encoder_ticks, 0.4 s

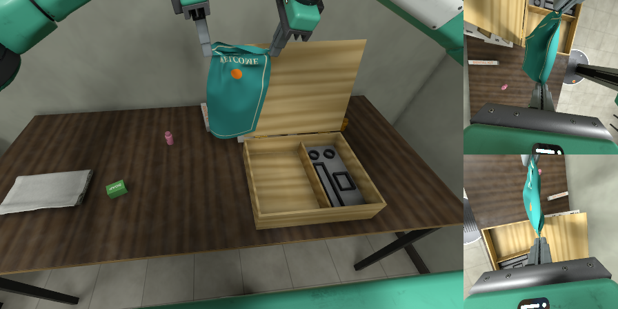R joints 102 40 -71 103 89 -95 -29, 610 -154 488, 37 17 -91, 93 0 38, 2. L joints 106 14 -78 72 109 -104 -26, 620 -3 489, -8 -15 -99, -100 1 8, 2. Torso joints 699. Base. Head -6 49. Camera 134 -9 687, 65 -6 -75, -10 -100 0
3206,2506,1237,3219,3066,972,1721,2,3255,2204,1156,2863,3286,869,1748,2,699,0,0,2048,1983,2601

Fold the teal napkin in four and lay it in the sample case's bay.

3205,2500,1235,3212,3064,973,1720,4,3253,2206,1155,2859,3285,868,1742,5,699,-51,-81,2047,1983,2601
